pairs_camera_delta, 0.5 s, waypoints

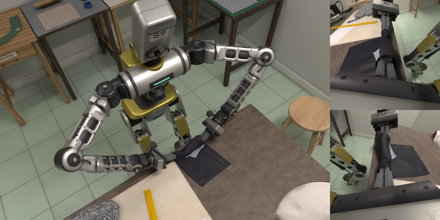R 42 219 1280, 84 -4 54, 52 29 -80, 2. L 168 153 1319, -66 75 6, -34 -37 86, 4. Base. Camera 1952, -8 -61 -79

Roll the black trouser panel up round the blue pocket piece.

R: position x=-2 y=-1 z=+2 rotation rx=+22.6 ry=+1.1 rz=+13.8 grip=-2 | L: position x=-2 y=-2 z=+2 rotation rx=+16.1 ry=-21.2 rz=-1.7 grip=-4 | base forward=+0 left=+0 turn_left=+0.0
